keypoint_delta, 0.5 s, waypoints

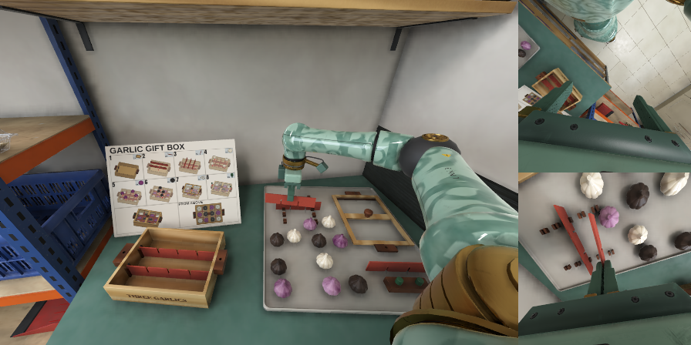R 106 420 523, 1 100 0, -16 0 -99, 2. L -260 116 -23, 0 100 0, -76 0 -65, 110. Base. Head -40 32. Camera 533, 0 53 85, 100 0 0

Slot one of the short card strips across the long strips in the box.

R319486418508499492492499508 L500500500 B500500500
